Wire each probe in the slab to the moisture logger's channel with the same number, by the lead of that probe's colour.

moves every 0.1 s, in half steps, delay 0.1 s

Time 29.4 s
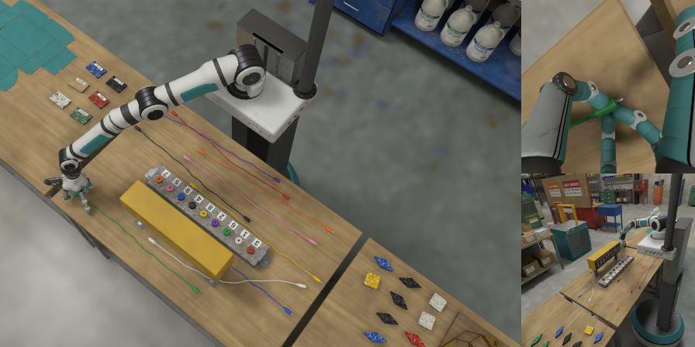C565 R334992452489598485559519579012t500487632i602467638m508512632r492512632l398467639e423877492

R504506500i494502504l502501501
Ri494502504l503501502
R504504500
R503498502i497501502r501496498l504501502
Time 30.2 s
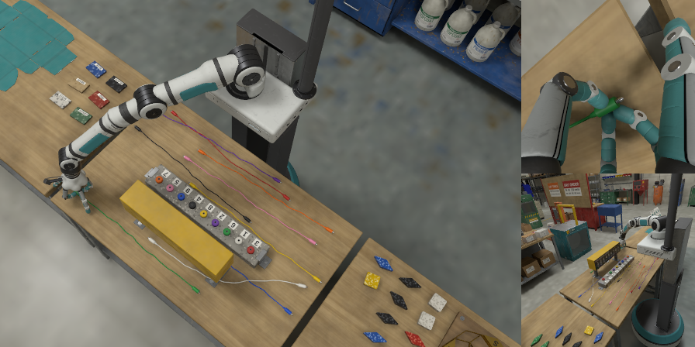C565 R334990452489598485559519579012t500487632i594469644m508512632r492512632l406469643e423874492

R502464501i501500499l504502502
R503456499
R503454499
R503468502i498501501l502500501
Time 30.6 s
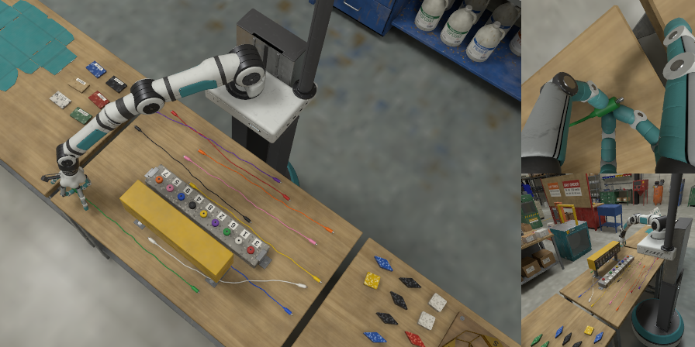C565 R334983452488598485559519578012t500487632i594469643m508512632r492512632l409471644e421866491

hold
hold
Ri498501501r501495497
R503498499
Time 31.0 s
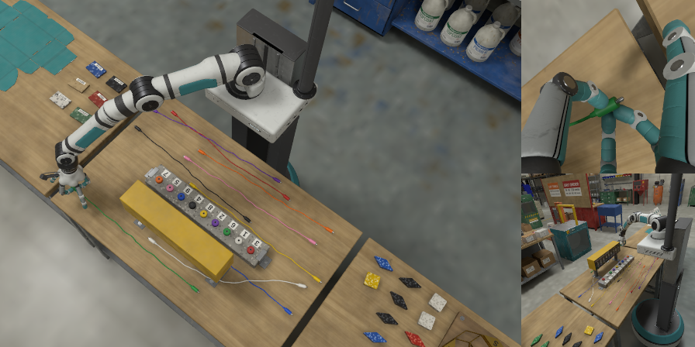C565 R334980452489598485559519579012t500487632i592470644m508512632r492512632l411471645e421861491

R501496503
R486484515499502502500i498500501m499495497
R475470531498506503500
R491462551499510502500
R523466567501512498500
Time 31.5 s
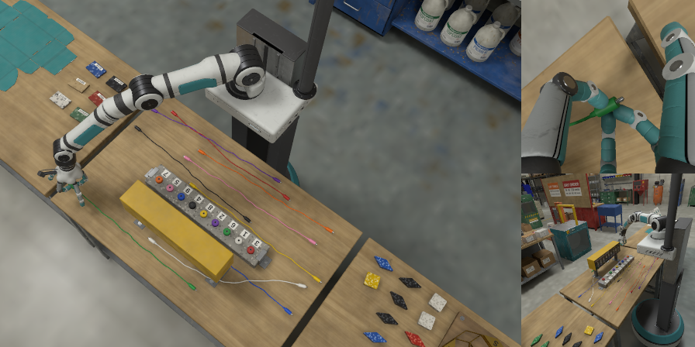C565 R331977455487598484560520577012t500487632i590471645m508512632r492512632l411471645e420860493

R552472570501512494500
R572480563502510492500
R582486558504510493500
R584490554503510495500
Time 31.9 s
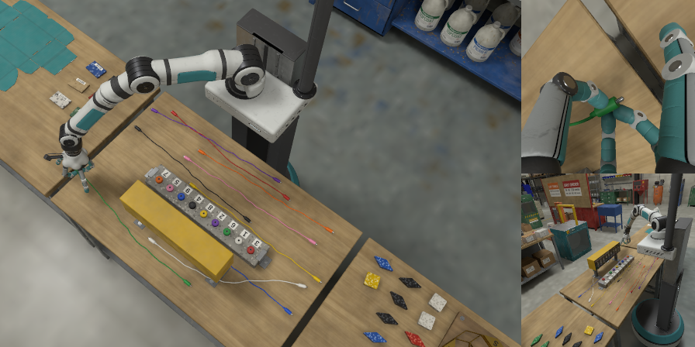C565 R340972469489598486567518572012t500487632i590471645m508512632r492512632l411471645e420842498

R584492554502510497500
R584494554502510497500
R584496554504512498500
R584500554504512498500
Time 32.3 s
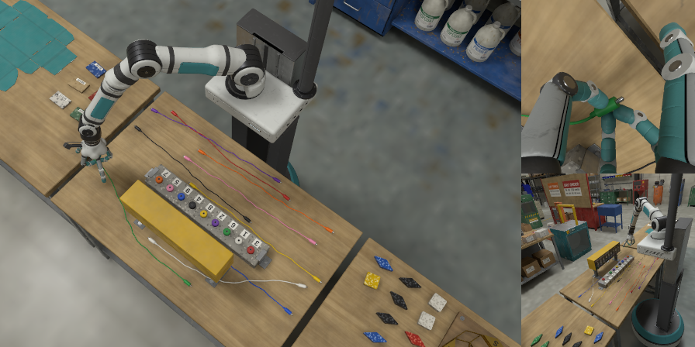C565 R358971480490599488573515567012t500487632i590471645m508512632r492512632l411471645e424827502

R582504558504512498500
R577512562504512498500
R563528567504514498500
R545544566504514498500
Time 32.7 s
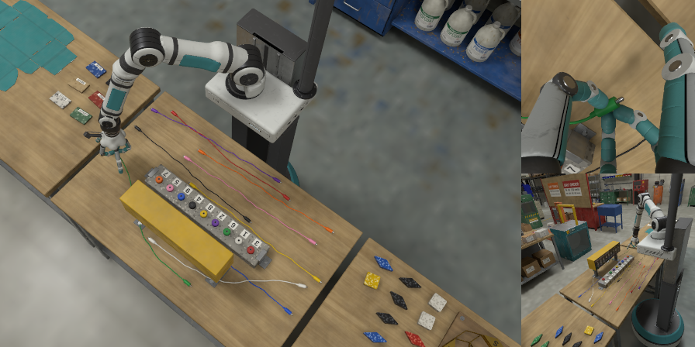C565 R375972493491599492579513560012t500487632i590471645m508512632r492512632l411471645e426819507

R518560560503514499500
R497568552503512499500
R487558541501510498500m500495497r500495497
R490542529500506500500
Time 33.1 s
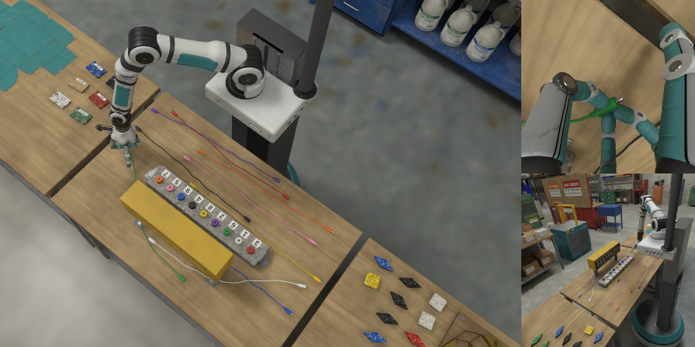C565 R379984505491599494584511552012t500487632i590471645m508512632r492512632l411471645e422827513

R494526518500504500500
R497514510
R500504504
R501504503
